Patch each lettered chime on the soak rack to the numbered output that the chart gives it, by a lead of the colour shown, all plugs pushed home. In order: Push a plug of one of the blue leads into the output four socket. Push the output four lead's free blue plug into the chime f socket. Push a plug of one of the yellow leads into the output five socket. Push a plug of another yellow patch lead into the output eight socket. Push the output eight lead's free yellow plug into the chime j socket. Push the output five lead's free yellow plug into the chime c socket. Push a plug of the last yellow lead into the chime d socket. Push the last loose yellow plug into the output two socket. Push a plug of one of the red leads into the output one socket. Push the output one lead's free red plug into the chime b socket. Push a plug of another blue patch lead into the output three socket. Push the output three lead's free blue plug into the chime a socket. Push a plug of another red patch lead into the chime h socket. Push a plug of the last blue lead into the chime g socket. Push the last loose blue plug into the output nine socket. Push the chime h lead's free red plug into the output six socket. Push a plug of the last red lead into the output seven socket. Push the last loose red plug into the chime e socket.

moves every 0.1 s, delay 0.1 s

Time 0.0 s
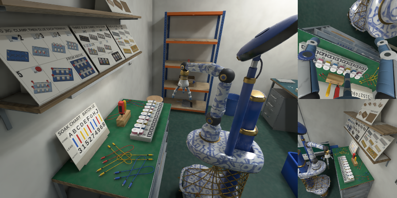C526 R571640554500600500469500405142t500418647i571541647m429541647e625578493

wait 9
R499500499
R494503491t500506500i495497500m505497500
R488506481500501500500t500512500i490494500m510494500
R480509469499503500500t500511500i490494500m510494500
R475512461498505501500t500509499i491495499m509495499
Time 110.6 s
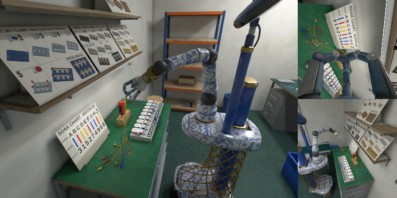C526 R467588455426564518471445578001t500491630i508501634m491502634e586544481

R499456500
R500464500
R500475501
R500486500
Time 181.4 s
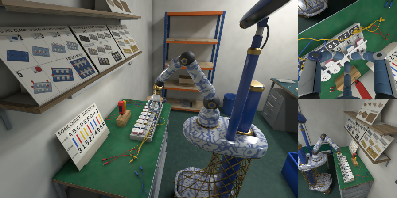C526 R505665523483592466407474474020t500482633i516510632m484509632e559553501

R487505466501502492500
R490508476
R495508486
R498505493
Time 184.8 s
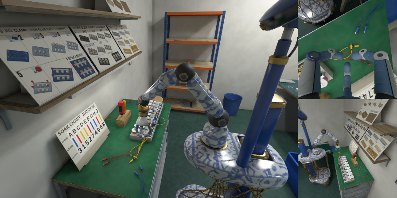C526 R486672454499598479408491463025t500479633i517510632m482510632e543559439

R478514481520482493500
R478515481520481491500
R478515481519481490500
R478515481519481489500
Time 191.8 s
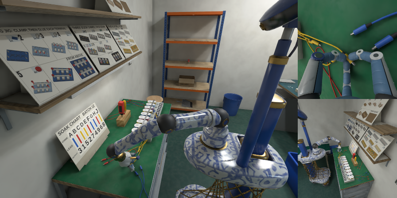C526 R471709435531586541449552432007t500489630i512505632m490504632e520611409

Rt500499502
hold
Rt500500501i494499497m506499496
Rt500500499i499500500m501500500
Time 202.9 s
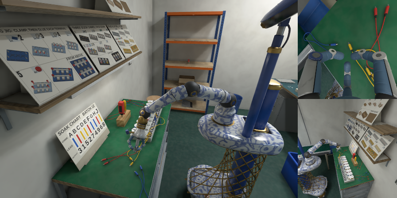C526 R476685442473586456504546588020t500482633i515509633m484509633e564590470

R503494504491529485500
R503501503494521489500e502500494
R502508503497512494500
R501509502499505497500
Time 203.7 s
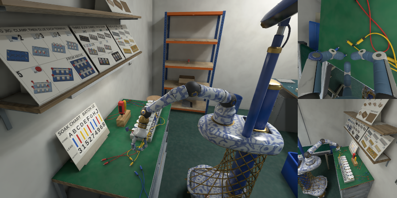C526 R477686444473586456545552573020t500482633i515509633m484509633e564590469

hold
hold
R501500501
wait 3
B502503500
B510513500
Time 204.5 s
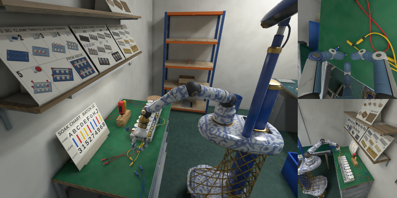C526 R478686444473586456545552573020t500482633i515509633m484509633e564590468

B520526500
B527535500
B527537500
B523531501
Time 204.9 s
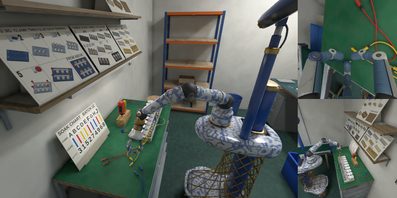C526 R466686435473586456545551573020t500482633i515509633m484509633e551590459

R501498501 B514520501
hold
hold
hold
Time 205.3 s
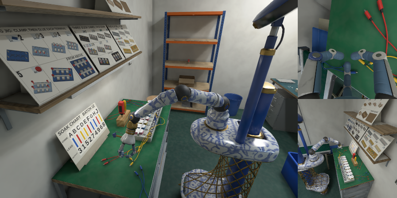C526 R460686429473586456545551573020t500482633i515509633m484509633e547590455

hold
hold
hold
R510495506506495496500
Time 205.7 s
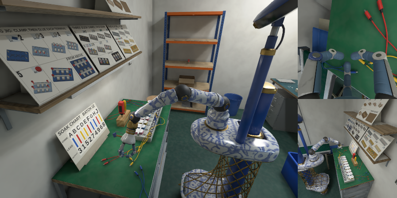C526 R460686429473586456545552573020t500482633i515509633m484509633e547590455

R519491511512491492500
R524487513517487488500
R524486514519485486500
R523488514519484484500
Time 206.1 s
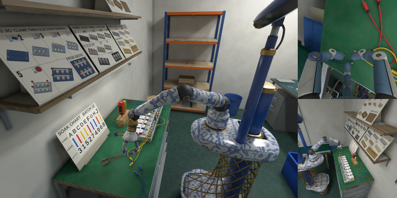C526 R468682434489595469539533586020t500482633i515509633m484509633e549589450

R522491513516485485500
R517498510511490489500
R512505507506495494500
R507506504
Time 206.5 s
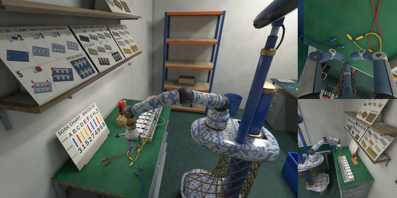C526 R476680439509599488527510596020t500482633i515509633m484509633e548593448

R504504502501499498500
hold
hold
hold
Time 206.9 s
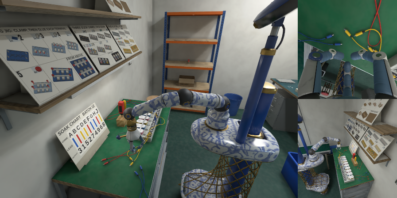C526 R478682440511599489526507596020t500482633i515509633m484509633e548594448

hold
hold
R500500499
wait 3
R500499500t500497500i503501500m498501500
Rt500491500i508504500m493504500
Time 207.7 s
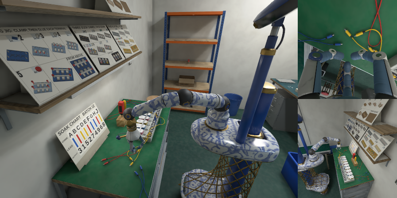C526 R478682440511599489526507596020t500482633i515509633m484509633e548594448

Rt500486500i512507500m489507500
Rt500487504i515509506m485509506
R500500500t500485511i516509513m484509513
Rt500482513i513507511m487507511
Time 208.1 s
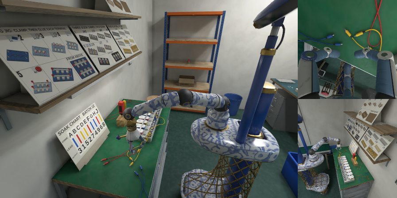C526 R478682440511599489526507596049t500468635i528516636m472517636e548594448

Rt500480509i515509508m485508507
Rt500482504i515509503m484509503
Rt500483501i517510502m483510502
Rt500483499i516509500m484509500
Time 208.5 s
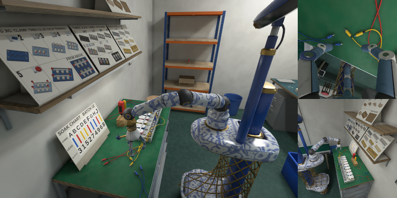C526 R478682440511599489526508596093t500445648i547527647m453527647e548594448

Rt500481499i514508500m486508500
Rt500483500i516509500m485509500
Rt500490501
Rt500496501i508504500m493504500
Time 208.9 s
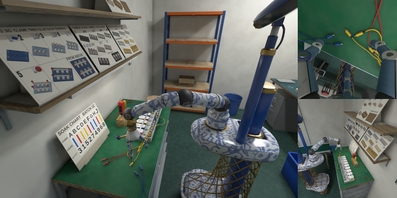C526 R478682440511599489526508596138t500422647i567538647m434538647e548594448

R501500500t500497500
R507507495t500496499
R516516489t500498499
R521526484
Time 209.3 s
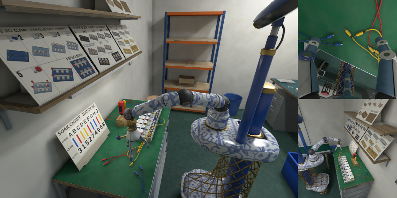C526 R480684439511599489526508596142t500417647i572541647m429541647e549593446

R522531484
R516531489
R508526494
R502521499
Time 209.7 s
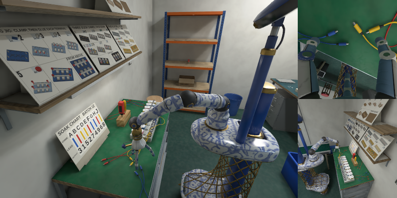C526 R487696433511599489526508596142t500418647i572541647m429541647e551595441

R501516500e498511496
R500511500
R500508500
R506505497
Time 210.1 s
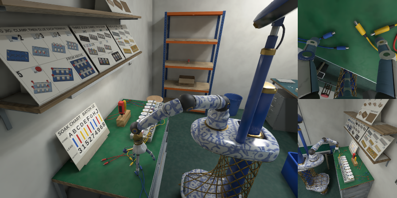C526 R487703433512599489526507596142t500418647i572541647m429541647e550599440

R513502492
R519500488i498500500
R518499488i496499501
R513497492
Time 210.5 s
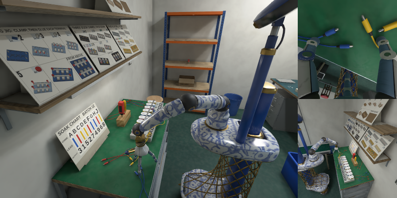C526 R493703429511599489526508596142t500418647i573542646m429541647e554595437

R506493497i497499501
R501487500500500500500
R500482500
R500476500i500499500
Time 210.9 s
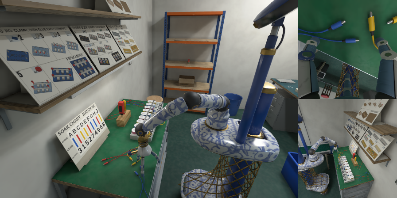C526 R495700428511599489526508596142t500418647i570541647m429541647e556591436

R500473500i501500500
R499480500
R500491500
hold
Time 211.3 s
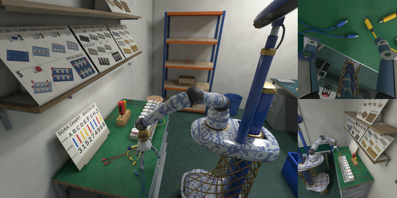C526 R495691428511599489526508596142t500418647i571541647m429541647e558587437

hold
hold
hold
hold
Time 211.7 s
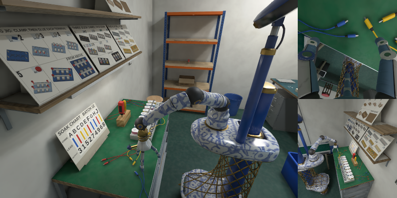C526 R495691428511599489526508596142t500418647i571541647m429541647e558587437

hold
hold
hold
hold
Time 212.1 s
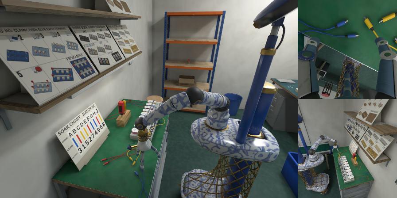C526 R495691428511599489526508596142t500418647i571541647m429541647e558587437

hold
hold
hold
hold
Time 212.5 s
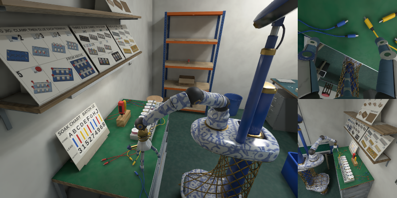C526 R495691428511599489526508596142t500418647i571541647m429541647e558587437

hold
hold
hold
R494498507496502503500t500506500i495497500m504497500
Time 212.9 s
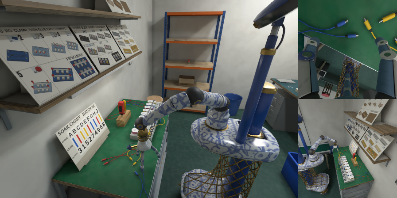C526 R495691428511599489526508596142t500418647i571541647m429541647e558587437

R488495514491505507500t500512500i490494500m509495500
R483493520485509512500t500512500i490494500m509495500
R482492522482511514500t500510499i491495499m509495499
R481493523480511515500t500506500i491495500m509495500e492479542
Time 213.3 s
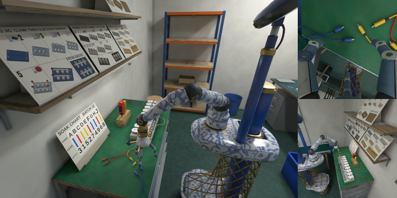C526 R489689433498597474533525591125t500430647i561535647m438535647e556579448

R482495522481510514500t500505500i490494500m509495500
R487503516486508509500t500505500i490494500m510495500
R492510510493504505500t500506500i490494500m509495500
R496511504497501502500t500507500i490494500m509495500
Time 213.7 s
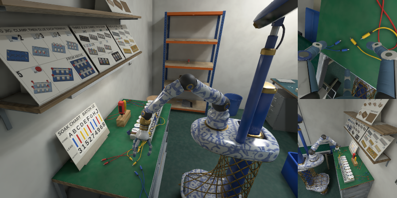C526 R482689440479587455537550578103t500437647i550529647m449529647e552577461

R498506501t500508500i490494500m509494500
Rt500508500i490494496m510494498
R500500500t500509500i490494492m510494495
Rt500509500i490494488m510494490
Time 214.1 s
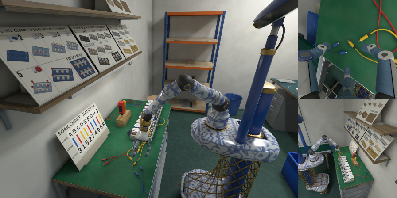C526 R481691441478586454537552577079t500446647i537521645m461523646e551578462

Rt500509499i490494489m511494487
Rt500511493i490495493m510494490
Rt500512489i490495497m509495495
Rt500512488i491495500m509495499
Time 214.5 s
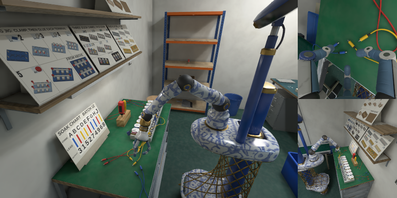C526 R481691441477586454537552577050t500459643i525515633m474515633e551578462

Rt500511492i496497500m510495500
Rt500509496i496497500m505497500
Rt500507499i496498500m504497500
Rt500505500
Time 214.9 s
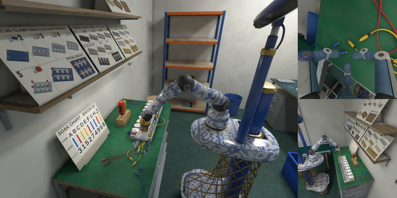C526 R481691441478586454537552577030t500473633i518510633m483510633e551578462

Rt500504500
Rt500507500
Rt500503499i497498498m503499498
R500501500t500501500i500500499m501500500
